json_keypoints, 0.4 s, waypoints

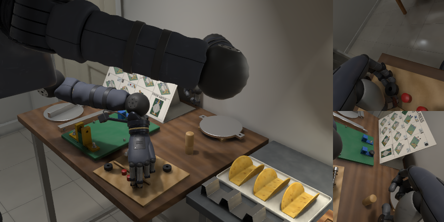R 510 -140 221, 0 0 -100, 34 94 0, 14, tips 18 26 107, 18 67 108, 6 44 74, -10 40 66, -22 39 59. L 299 -148 26, 0 0 -100, 52 86 0, 23, tips 15 -25 124, 24 -63 126, 6 -64 126, -10 -40 66, -22 -39 60. Base. Camera -164 -884 699, 55 70 -46, 79 -61 0
{"right": {"points": [510.2, -140.5, 340.9, 504.1, -155.9, 220.9, 515.5, -124.1, 221.0], "thumb": [17.6, 26.5, 106.7], "index": [17.6, 66.9, 107.9], "middle": [6.4, 43.6, 74.1], "ring": [-9.6, 40.2, 65.5], "little": [-21.5, 39.4, 59.0]}, "left": {"points": [298.6, -147.5, 146.2, 310.2, -129.4, 26.1, 288.0, -166.3, 26.2], "thumb": [14.6, -25.4, 124.4], "index": [24.1, -62.9, 125.7], "middle": [6.4, -63.9, 125.6], "ring": [-10.2, -40.4, 65.9], "little": [-21.5, -38.7, 59.9]}, "base": [0.0, 0.0, 0.000]}

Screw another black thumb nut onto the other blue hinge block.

{"right": {"points": [510.2, -140.5, 340.9, 504.0, -156.1, 220.9, 515.6, -123.9, 221.0], "thumb": [17.5, 26.4, 106.7], "middle": [6.4, 43.7, 73.5], "ring": [-9.6, 40.2, 65.0], "little": [-21.3, 39.4, 59.1]}, "left": {"points": [308.4, -131.5, 169.5, 315.2, -120.6, 49.5, 302.4, -143.1, 49.5], "thumb": [15.7, -36.1, 122.4], "index": [22.7, -59.2, 124.4], "middle": [6.3, -58.5, 123.5], "ring": [-10.1, -40.4, 61.3], "little": [-20.0, -39.1, 55.2]}}
